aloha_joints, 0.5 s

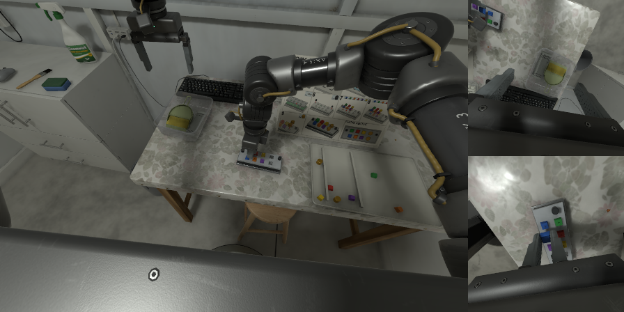R joints 98 0 -112 91 -68 8 -78, 496 -16 77, 0 0 -100, 98 -19 0, 17. L joints 129 18 -127 80 -75 40 145, 588 236 325, 0 0 -100, 0 100 0, 110. Torso joints 669. Base. Camera 121 8 602, 56 5 -83, 10 -100 0
[2.248, 0.318, -2.209, 1.398, -1.308, 0.694, 2.533, 1.00, 1.706, 0.005, -1.948, 1.588, -1.192, 0.131, -1.365, 0.15, 0.669, 0.000, 0.000, 0.000]

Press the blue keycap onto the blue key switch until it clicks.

[2.248, 0.318, -2.209, 1.397, -1.308, 0.694, 2.533, 1.00, 1.686, -0.032, -1.964, 1.537, -1.179, 0.130, -1.405, 0.00, 0.669, 0.000, 0.000, 0.000]
